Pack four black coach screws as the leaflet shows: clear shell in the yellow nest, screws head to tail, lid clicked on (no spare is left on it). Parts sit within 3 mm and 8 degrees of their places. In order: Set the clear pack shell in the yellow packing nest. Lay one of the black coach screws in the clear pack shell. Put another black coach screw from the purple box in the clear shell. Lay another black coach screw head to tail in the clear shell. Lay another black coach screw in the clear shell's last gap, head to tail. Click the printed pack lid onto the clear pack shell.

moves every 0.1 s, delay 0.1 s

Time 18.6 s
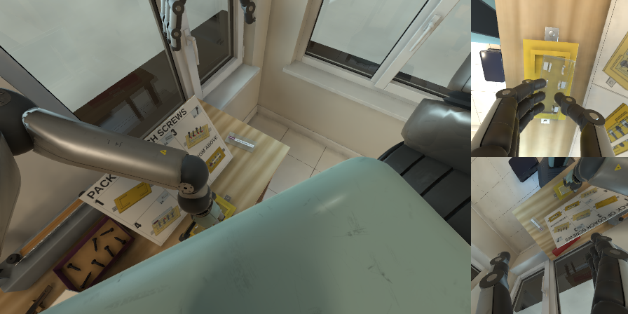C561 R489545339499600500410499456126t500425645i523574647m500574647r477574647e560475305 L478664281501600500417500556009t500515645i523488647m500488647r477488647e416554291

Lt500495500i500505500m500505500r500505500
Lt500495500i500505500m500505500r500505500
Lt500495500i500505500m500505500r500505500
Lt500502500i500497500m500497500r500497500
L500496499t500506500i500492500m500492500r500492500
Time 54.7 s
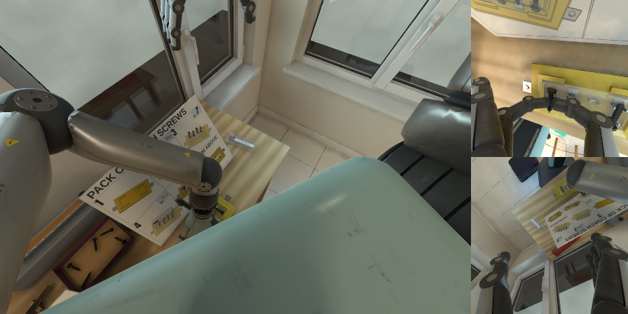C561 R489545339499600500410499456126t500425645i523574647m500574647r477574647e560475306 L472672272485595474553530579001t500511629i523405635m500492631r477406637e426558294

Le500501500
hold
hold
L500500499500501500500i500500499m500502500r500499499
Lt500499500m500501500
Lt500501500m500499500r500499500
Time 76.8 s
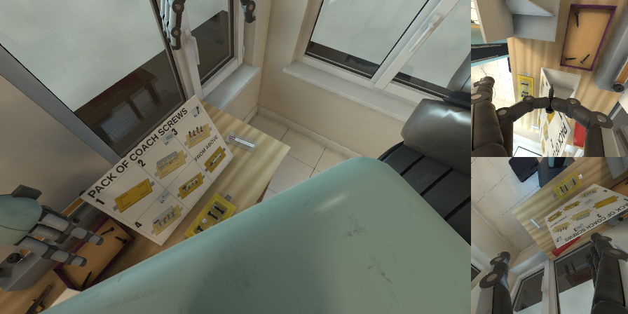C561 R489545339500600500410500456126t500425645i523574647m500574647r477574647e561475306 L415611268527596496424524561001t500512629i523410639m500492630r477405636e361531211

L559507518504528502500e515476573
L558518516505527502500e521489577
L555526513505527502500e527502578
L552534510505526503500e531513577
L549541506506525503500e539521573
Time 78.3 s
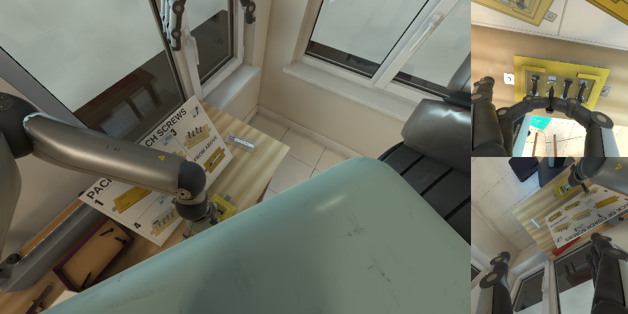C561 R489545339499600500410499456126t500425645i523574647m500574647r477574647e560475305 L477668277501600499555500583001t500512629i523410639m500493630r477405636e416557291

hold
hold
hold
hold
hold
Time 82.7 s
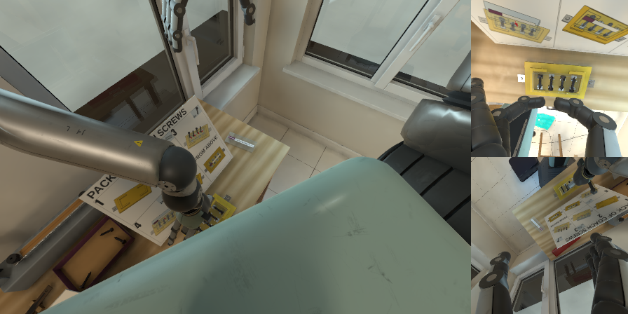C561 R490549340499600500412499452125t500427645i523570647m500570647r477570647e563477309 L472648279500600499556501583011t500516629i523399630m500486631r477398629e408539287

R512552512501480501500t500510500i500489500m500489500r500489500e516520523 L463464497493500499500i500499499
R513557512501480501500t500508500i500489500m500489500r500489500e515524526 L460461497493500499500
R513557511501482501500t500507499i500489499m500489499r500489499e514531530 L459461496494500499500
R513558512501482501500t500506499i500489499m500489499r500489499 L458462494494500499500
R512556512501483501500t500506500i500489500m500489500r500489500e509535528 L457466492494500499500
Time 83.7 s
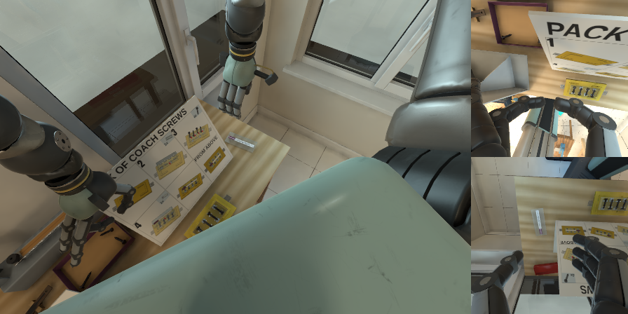C561 R504614355497600500456499410075t500451645i523543646m500543646r477543646e574514337 L423613269505598479556515581011t500515629i523398629m500486631r477397629e371514237

R510557512t500513500i500491500m500491500r500491500e499542517 L451501475501500501500e481512449
R509558513500500499500t500499500i500499500m500499500r500499500e496543515 L452511475504500502500e482521448
R507556513t500502500e492541513 L455520478507500502500e485529447
R506559512500500498500t500499500 L460532480509500503500e487538448
R505556511501500498500 L466538484511500503500e493544452
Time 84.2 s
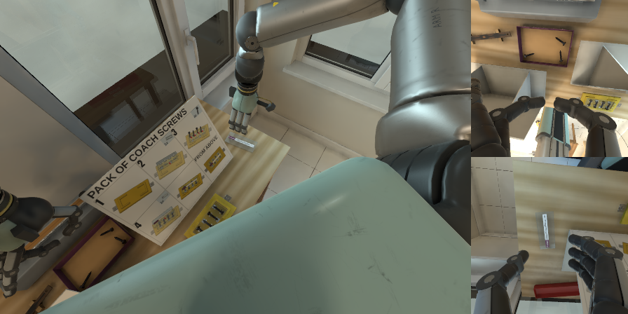C561 R509643362498600499457499410067t500455645i523540647m500540647r477540647e571536345 L400620259504599486556509582011t500515629i523398629m500486631r477397629e361528206

R503545507t500501500e489532506 L474534489510500503500
R502531503i500501500m500501500r500501500e495529502 L483525493508500503500
R502517501e496516501 L492513496505500503500e501516483
R502504500500500500500e498504501
Re498499501
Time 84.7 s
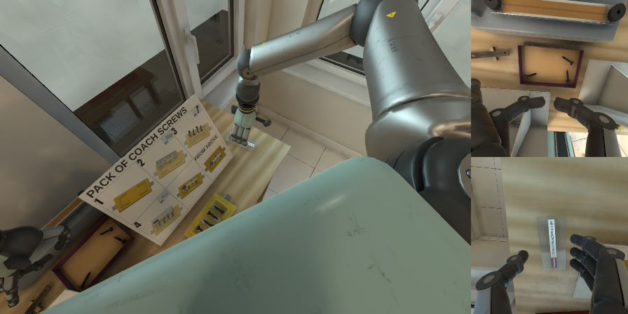C561 R510661365500600500457500410068t500456645i523542646m500542646r477542646e569546347 L390633254501600500556500583011t500515629i523398629m500486631r477397629e361541191

hold
R500499500
R500501499
R497510498501501500500
R494519497
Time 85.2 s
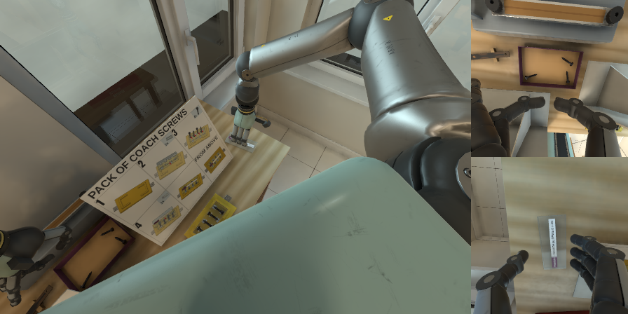C561 R509663365500600500457500410068t500456645i523542646m500542646r477542646e567549347 L389634254500600500556500583011t500515629i523398629m500486631r477397629e361541192

R494520497
R496516498
R499512499
R501509499e498511500
R501506499e502512499
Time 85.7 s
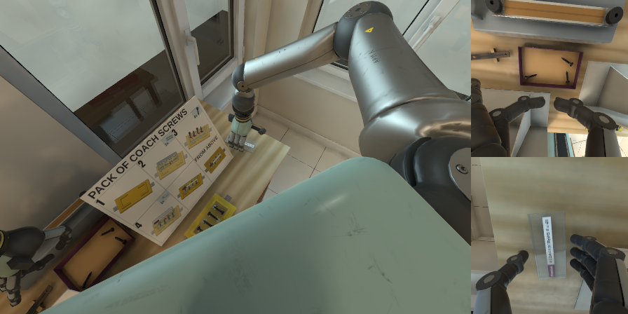C561 R507673364500600500456500410068t500456645i523542646m500542646r477542646e564554347 L389633254500600500556500583011t500515629i523398629m500486631r477397629e361541192

R501503499e502509499
R501501499
L501500499
hold
hold
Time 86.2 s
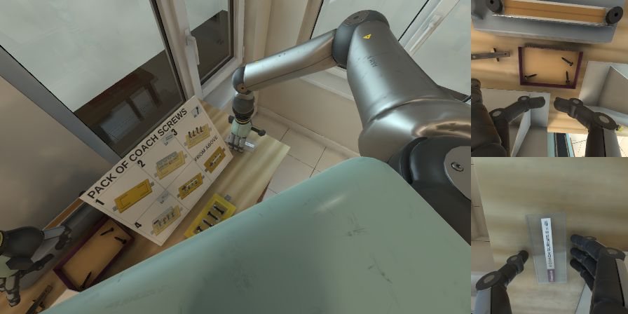C561 R507674364500600500456500410068t500456645i523542646m500542646r477542646e565557347 L390633254500600500556500583011t500515629i523398629m500486631r477397629e361541192

hold
hold
R501499500
R501499501
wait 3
R501501499500501500500t500503500i500496500m500496500r500496500
Rt500505500i500495500m500495500r500495500
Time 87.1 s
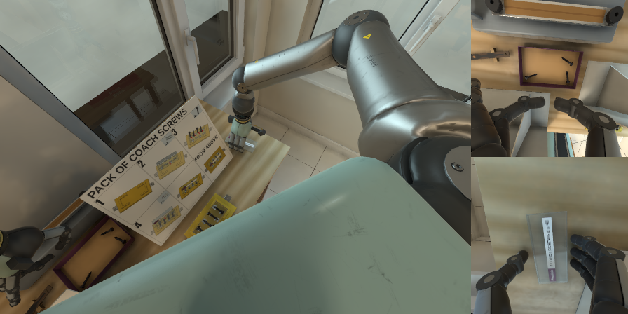C561 R507674365500600500456500410068t500456645i523542646m500542646r477542646e564557347 L390633254500600500556500583011t500515629i523398629m500486631r477397629e361541192

R501501499i500495500
R501501500t500505500i500495500m500495500r500495500
Rt500505500i500495500m500495500r500495500
Rt500505500i500495500m500495500r500495500
Rt500505500i500495500m500495500r500495500
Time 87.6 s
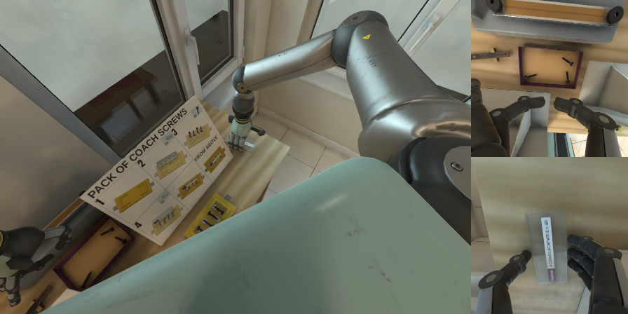C561 R507674365500600500455500410056t500462645i523536646m500536646r477536646e564557347 L389633255500600500556500583011t500515629i523398629m500486631r477397629e361541192

Rt500501500i500499500m500499500r500499500
R502498500t500504499i500499500m500499500r500499500
R502495500t500507499i500497500m500497500r500497500
R501487499
R502478497500499500500t500508499r500496500
R506466489500498500500i500496500m500496500
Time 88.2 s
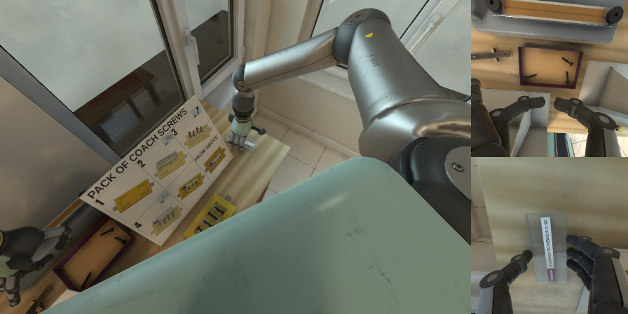C561 R507669364500600500456500410054t500463645i523535647m500535647r477535647e566554347 L390633254500600500556500583011t500515629i523398629m500486631r477397629e361541191

R511458480500495500500i500496499
R513464469500485500500m500496499
R510475459499475500500e514481496
R499484452499472500500e500488499
R487491450499474500500e486495503
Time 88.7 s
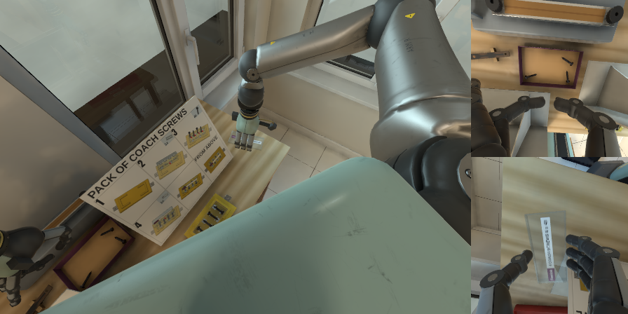C561 R511654349500600500482500402054t500463645i523535646m500535646r477535647e575545345 L389634255500600500556500583011t500515629i523398629m500486631r477397629e360542192

R481495448499477499500e474499506
R477495448500479499500e464499507
R477499449500480500500e458502506
R477500450500480500500e455503505
R476501449499480500500e448505502
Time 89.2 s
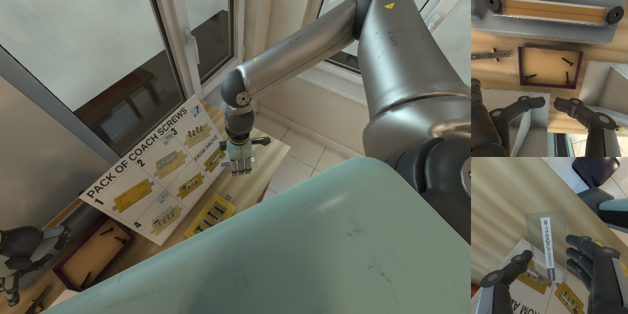C561 R500650321500600501524500403054t500463645i523535646m500535646r477535647e556543348 L390633255500600500556500583011t500515629i523398629m500486631r477397629e361541192

R475504449499480500500e445507499
R474505451500480500500
R475507451500479500500
R476512453500475500500
R478517457499473500500
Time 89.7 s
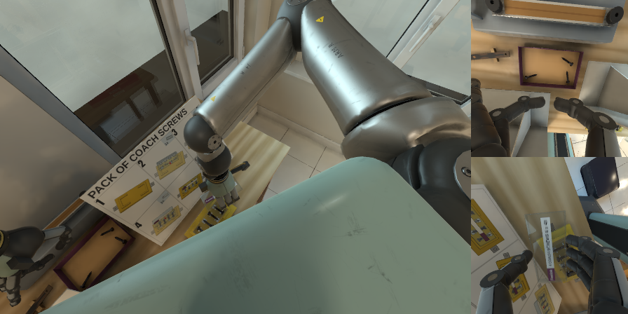C561 R486654294501600500561500420054t500463645i523535646m500535646r477535647e523550343 L390634255500600500556500583011t500515629i523398629m500486631r477397629e361541192

R486521471499476500500
R493521485500482501500
R499513495500490501500
hold
hold
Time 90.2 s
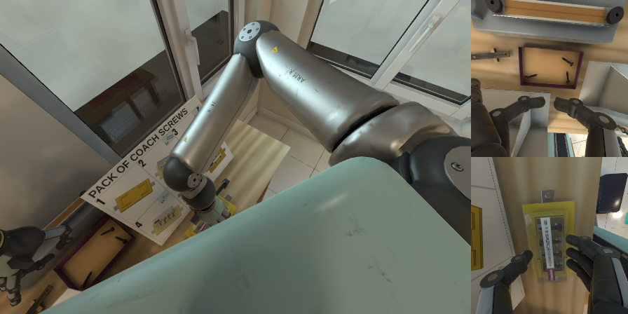C561 R480663283500600500584500445054t500463645i523535646m500535646r477535647e513557339 L390633255500600500556500583011t500515629i523398629m500486631r477397629e361541192

hold
hold
R500501498500501501500
R500503496
R501504495501502501500e493500497
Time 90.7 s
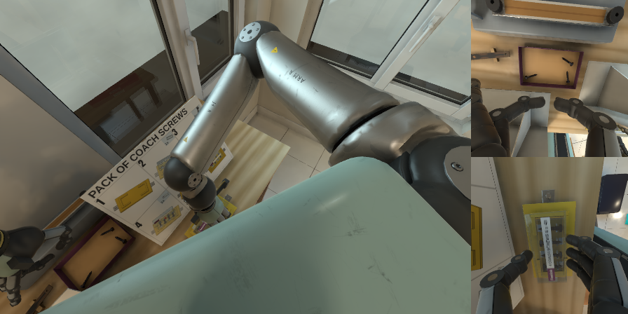C561 R479664282499600500583500444054t500463645i523535646m500535646r477535647e513558339 L390634255500600500556500583011t500515629i523398629m500486631r477397629e361541192

R501503495e494502497
R500503496500501501500e499504499
R500504497500501501500
R501504497500501501500
R501504498
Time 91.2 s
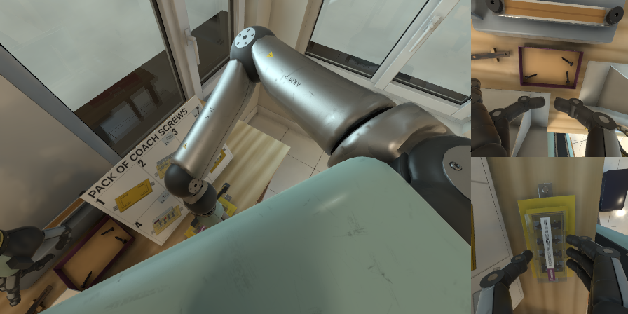C561 R479666280498600501582502442054t500463645i523535646m500535646r477535647e511560338 L390633255500600500556500583011t500515629i523398629m500486631r477397629e361541192

R501504500
R501504500
R502504500
hold
R501499499
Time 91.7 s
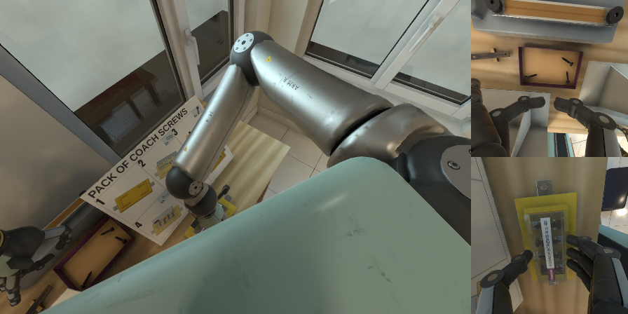C561 R479668280498600500581502442054t500463645i523535646m500535646r477535647e511561338 L390633255500600500556500583011t500515629i523398629m500486631r477397629e361541192

hold
hold
hold
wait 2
R502500500t500509499i500495500m500495500r500495499
R502502500t500516496i500492499m500492499r500491498
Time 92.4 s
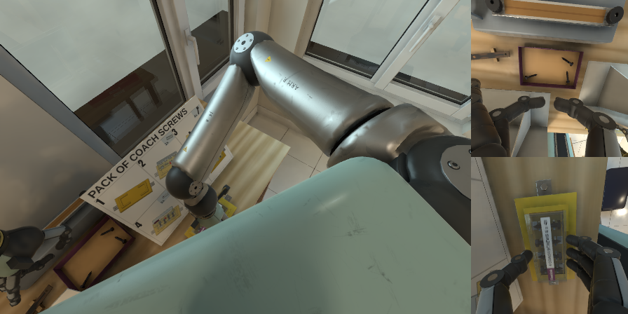C561 R479668280498600500581502442054t500463645i523535646m500535646r477535647e511561337 L390633255500600500556500583011t500515629i523398629m500486631r477397629e361541192

R501503499t500523494i500488498m500488498r500488497
R501503499
R501505499t500523494i500488498m500488498r500487498
R502507499
R502507500
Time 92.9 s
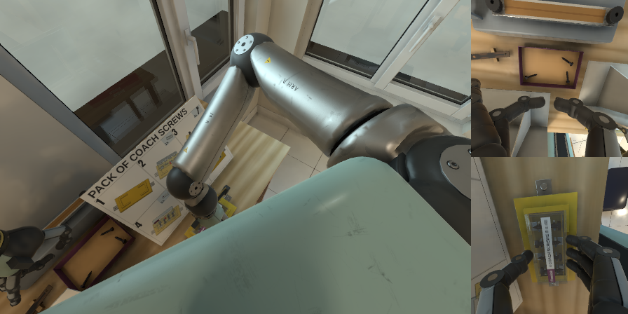C561 R479669280498600501582502442052t500464645i523534646m500534646r477534646e511562337 L390633255500600500556500583011t500515629i523398629m500486631r477397629e361541192

R501508500
hold
hold
R502503499
R502499499
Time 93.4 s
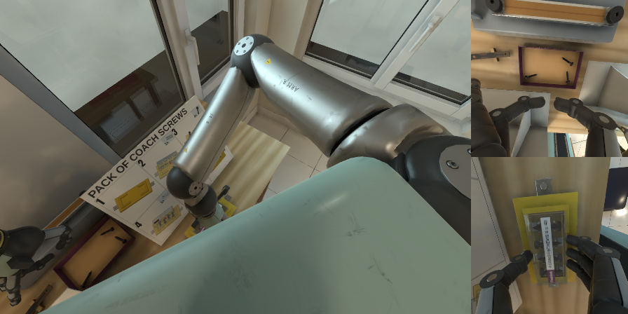C561 R479669280498600500582502442052t500464645i523534646m500534646r477534646e511562338 L390634255500600500556500583011t500515629i523398629m500486631r477397629e361541193

R501498499
R501497499
hold
hold
hold
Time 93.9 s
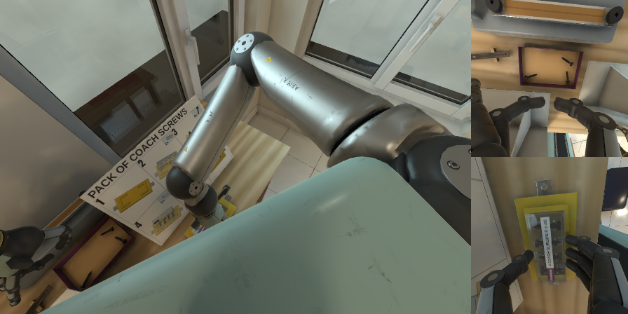C561 R479668280498600501582502442050t500465644i523533646m500533646r477534646e511561337 L390633255500600500556500583011t500515629i523398629m500486631r477397629e361541192

Rt500517497i500491499m500491499r500492499
R501500499500501500500t500506499i500497500m500497500r500497500
Rt500499500i500501500m500501500r500501500
hold
Rt500499500i500501500m500501500r500501500
Rt500499500i500501500m500501500r500501500
Rt500497500i500503500m500503500r500503500
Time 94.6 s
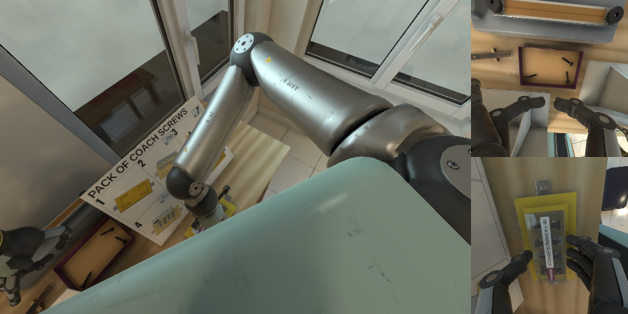C561 R479668280498600501581502442054t500463644i523535647m500535646r477536647e511561337 L390633255500600500556500583011t500515629i523398629m500486631r477397629e361541192

R502499500t500493500i500507500m500507500r500507500
R502496500t500489500i500508500m500508500r500508500
R501492500t500493500r500506500
R501485500i500504500
R501477500
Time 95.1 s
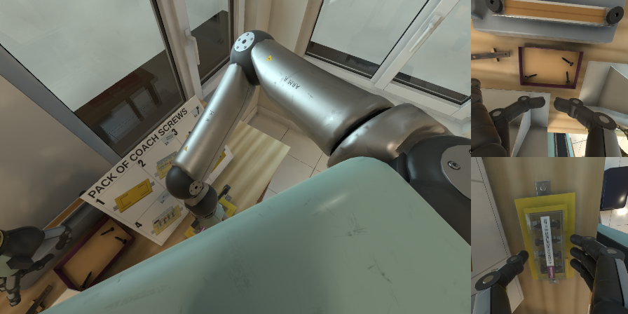C561 R479665280498600501581502441071t500455645i523543647m500543647r477543647e511559338 L390633255500600500556500583011t500515629i523398629m500486631r477397629e361541192

R502472500
R503469501500499499500
R504468503
R504466505500500499500e504462501
R504472504e501459497
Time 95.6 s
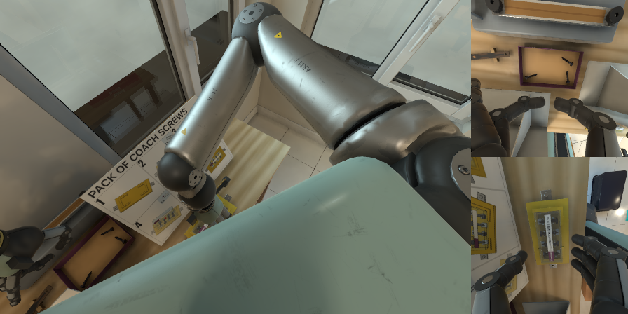C561 R480649281498600500581502442072t500454644i523544647m500544647r477544647e513544339 L390633255500600500556500583011t500515629i523398629m500486631r477397629e361541192

R503479502500500499500
R502490500499500499500
hold
hold
R502500500
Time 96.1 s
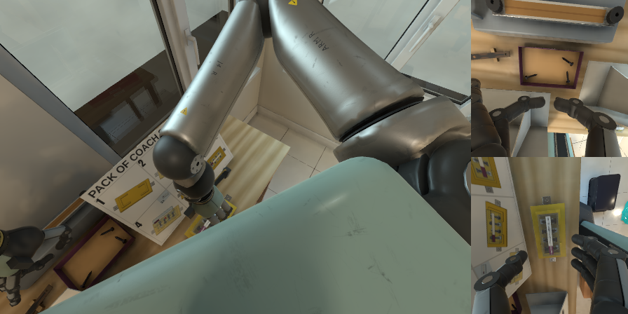C561 R481642283500600500581500442072t500454644i523544647m500544647r477544647e514537339 L390633255500600500556500583011t500515629i523398629m500486631r477397629e361541192

hold
hold
hold
hold
hold
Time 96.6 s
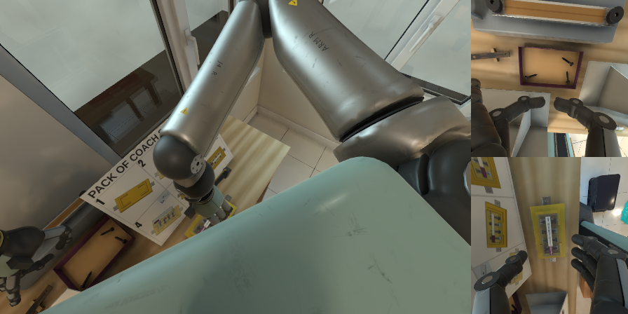C561 R481642283500600500581500442072t500454644i523544647m500544647r477544647e514537339 L390633255500600500556500583011t500515629i523398629m500486631r477397629e361541192

hold
hold
hold
